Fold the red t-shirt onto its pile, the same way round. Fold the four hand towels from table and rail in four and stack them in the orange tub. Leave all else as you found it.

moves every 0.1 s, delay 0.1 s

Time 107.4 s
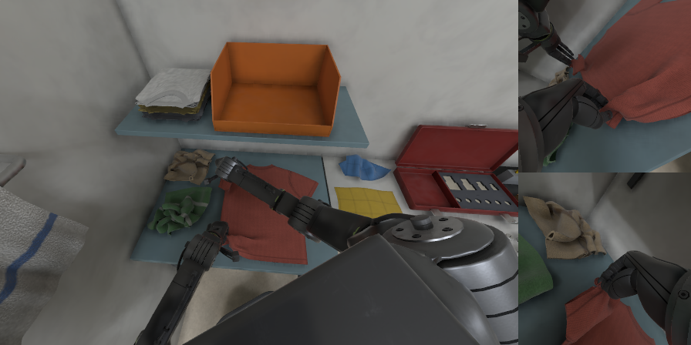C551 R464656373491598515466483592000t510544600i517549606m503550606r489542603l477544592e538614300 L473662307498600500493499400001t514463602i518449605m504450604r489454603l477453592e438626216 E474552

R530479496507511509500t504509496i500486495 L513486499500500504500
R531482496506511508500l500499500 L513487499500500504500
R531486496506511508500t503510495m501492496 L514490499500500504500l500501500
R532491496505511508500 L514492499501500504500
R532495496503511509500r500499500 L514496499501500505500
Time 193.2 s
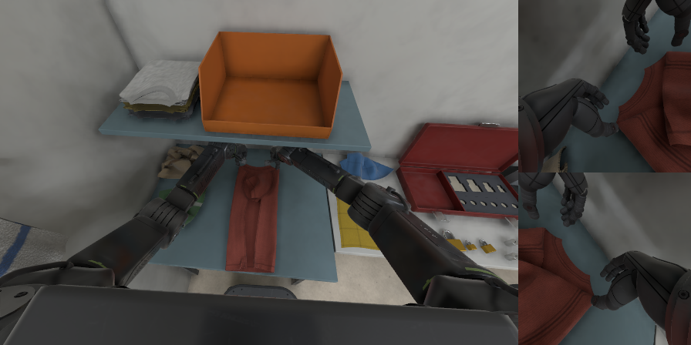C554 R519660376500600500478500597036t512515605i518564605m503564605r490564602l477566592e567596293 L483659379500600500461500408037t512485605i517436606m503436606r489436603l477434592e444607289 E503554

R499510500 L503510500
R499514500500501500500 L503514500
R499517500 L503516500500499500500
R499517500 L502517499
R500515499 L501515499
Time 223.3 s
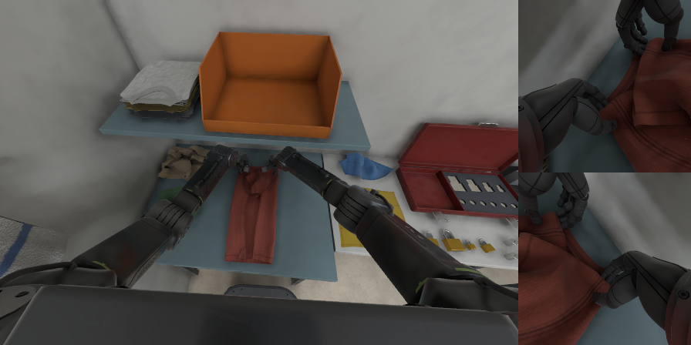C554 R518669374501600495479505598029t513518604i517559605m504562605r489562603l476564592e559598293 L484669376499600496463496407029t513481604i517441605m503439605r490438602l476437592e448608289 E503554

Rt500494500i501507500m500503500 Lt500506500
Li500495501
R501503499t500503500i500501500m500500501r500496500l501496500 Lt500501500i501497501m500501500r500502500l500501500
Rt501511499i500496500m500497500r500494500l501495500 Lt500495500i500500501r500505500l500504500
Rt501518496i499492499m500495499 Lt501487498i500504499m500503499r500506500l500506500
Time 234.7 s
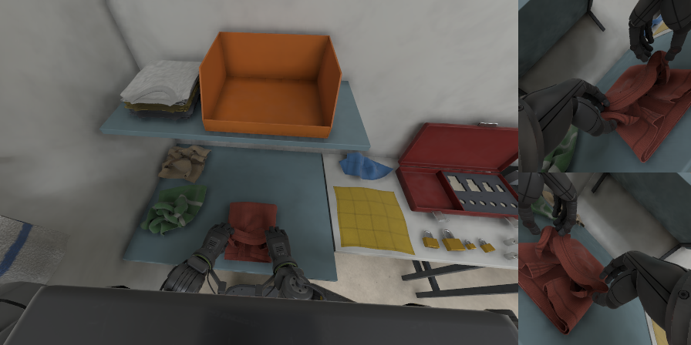C554 R510656293492593535481464591026t513520604i518559605m503558605r489559602l477561592e589619228 L477656296513594533465535413027t512480604i518441605m503441605r490441602l477440592e427611198 E503554

R499495500496500499500
hold
hold
hold
hold
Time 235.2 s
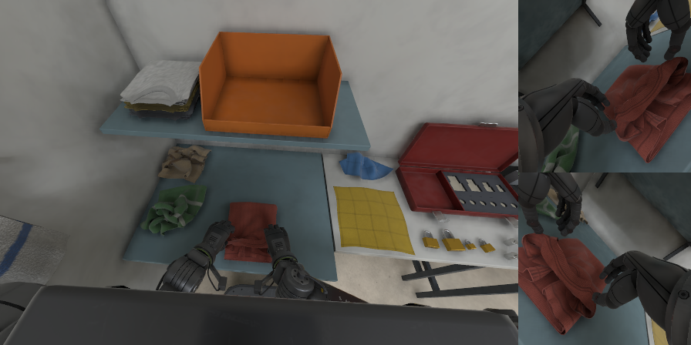C554 R510654293493595530480469593026t513520604i518559605m503558605r489559602l477561592e588619229 L477654296511595528464530412027t512480604i518441605m503441605r490441602l477440592e427611199 E503554

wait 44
R500498500499499500500t500498500i500502500m500502500r500502500l500502500 L500498500499501500500t500502500i500498500m500498500r500498500l500497500
R500496501497498499500t500496500i500504500m500504500r500504500l500504500 L500497500497502501500t500504500i500497500m500497500r500496500l500496500
R501494502495497499500t500494500i500506500m500506500r500506500l500506500 L500495501495503502500t500506500i500495500m500495500r500494500l500494500
R501494503493496498500t500497500i500503500m500503500r500503500l500503500 L500494502494504503500t500503500i500497500m500497500r500497500l500497500
R501494503492495498500t500493500i500506500m500507500r500506500l500506500 L499494503493505503500t500507500i500493500m500493500r500494500l500494500
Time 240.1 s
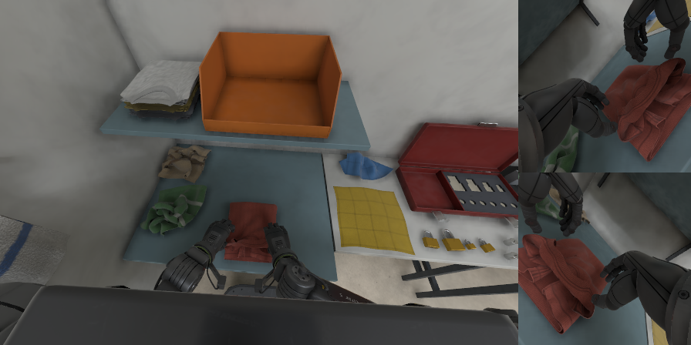C554 R510653294494596526477473594036t513515604i518564605m503564605r489564602l477566592e589619231 L477653296510597524461526411036t512485604i518437605m503437605r490436602l476434592e424612202 E503554

R500495503492495497500t500497500i500502500m500502500r500502500l500502499 L499495502493505503500t500503500i500498500m500498500r500498500l500498500
R500496502492495497500t500492500i500507500m500507500r500507500l500507499e503498518 L499496502492505503500t500507500i500493500m500493500r500493500l501493500
R500497502492495498500t500498500i500502500m500502500r500502500l500502500e503498518 L500497501492505504500t500502500i500498500m500498500r500498500l501498500
R500499501492495498500t500493500i500507500m500507500r500507500l500507500 L500499501492505504500t500507500i500493500m500493500r500493500l500494499
R500501501492495498500t500494500i500506500m500506500r500506500l501505499 L500501501493504504500t500507500i500494500m500494500r500494500l500495499
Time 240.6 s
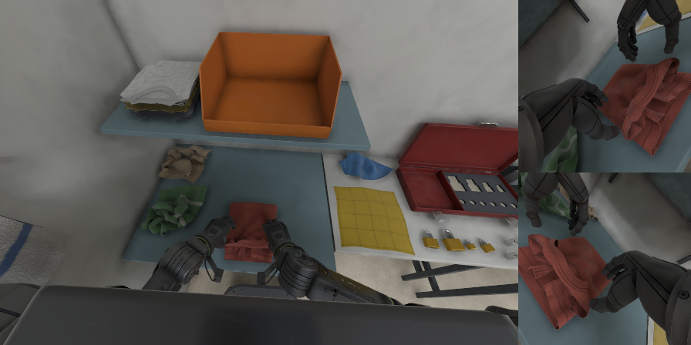C554 R510652294496599515470485594048t512509604i518570605m503570605r489570602l476573592e590618237 L477652296507599513454515412048t512491604i518430605m503430605r490430602l477428592e420614209 E503554

R500509500492497498500m500506500r500506500 L500509501494503503500m500494500l500494499
R500516500494498498500 L500516500494502503500
R500515500 L501515500
R500509499498500499500l499503499 L501509499498500501500
hold
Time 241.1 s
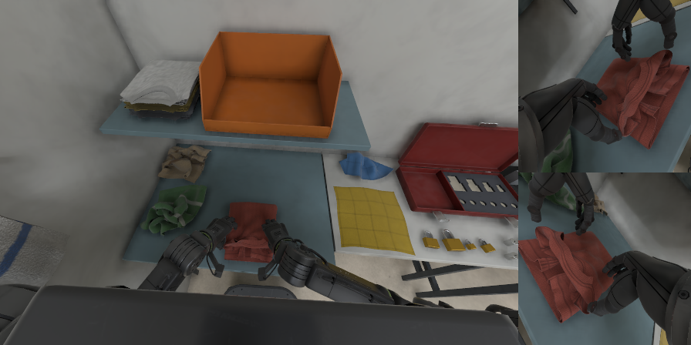C554 R510656294498600507467493594059t512504604i518575605m503576605r489576602l478574592e589618240 L477656296504600506451507413060t512497604i518425605m503424605r490425602l477424591e420616213 E503554

R500501499
hold
hold
R500508500498500500500 L500507500498500501500
R500515498497500499500 L500514499497500502500
R499515494497500499500 L499515494
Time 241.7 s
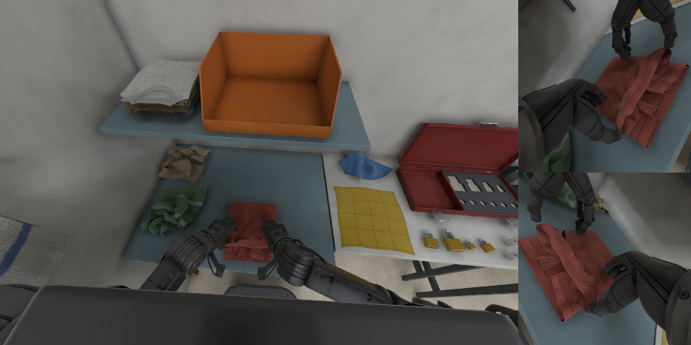C554 R510658294498600505467494594059t512503604i518575605m503576605r489576602l477575592e589619240 L477658296503600504452505413060t512497604i518425605m503424605r490425602l477424591e420616214 E503554

R499511488 L499511488
R498506480 L498506480
R498504475 L498503475
R498503473 L498503473
R498504474 L498504473
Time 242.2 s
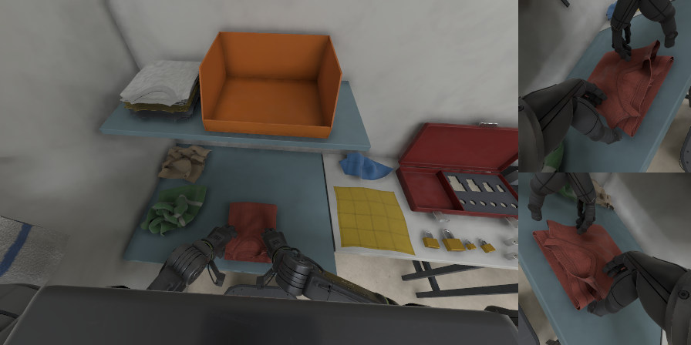C554 R510662287499600504467496594059t512503604i518575605m503576605r489576602l477575592e589619235 L476661289502600503452504413060t512497604i518425605m503424605r490425602l477424591e420613208 E503554

R498505475 L498506475
R498506476e502498487 L498506476
R498505479 L498505480
R499505483 L499504483
R499503490 L499503490
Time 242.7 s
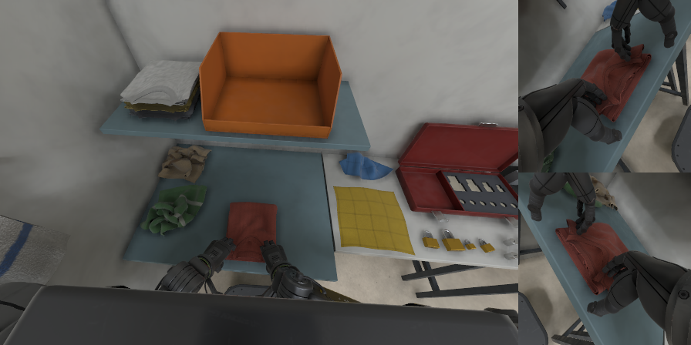C554 R509664278499600504467496594059t512503604i518575605m503576605r489576602l477575592e589619229 L475664280502600503452504412060t512497604i518425605m503424605r490425602l477424591e419609200 E503554

hold
L500501498
hold
hold
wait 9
R502495503t500501500i500499500m500499500r500499500l500501500 L502495503500499500500t500499500i500501500m500501500r500501500l499500500
